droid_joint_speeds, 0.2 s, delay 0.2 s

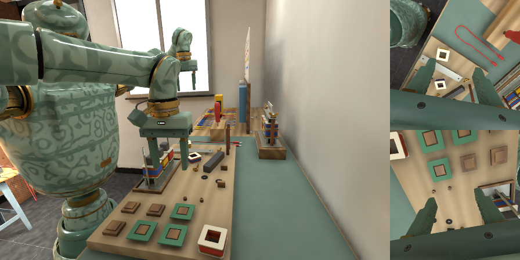R joints 117 38 -108 100 133 -97 -3, 502 -185 147, -1 1 -100, -100 -1 1, 61. L joints 125 60 -89 112 161 -135 37, 419 291 286, 1 0 -100, 93 37 1, 60. Torso joints 294. Base. Camera 665 -562 348, -24 93 -29, 97 23 -7

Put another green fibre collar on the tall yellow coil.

[-0.29, -0.02, -0.02, -0.18, -0.28, 0.24, -0.21, 0.44, -0.02, 0.00, 0.00, 0.00, -0.02, 0.01, -0.01, 0.45, 0.003, 0.000, 0.000, 0.00]
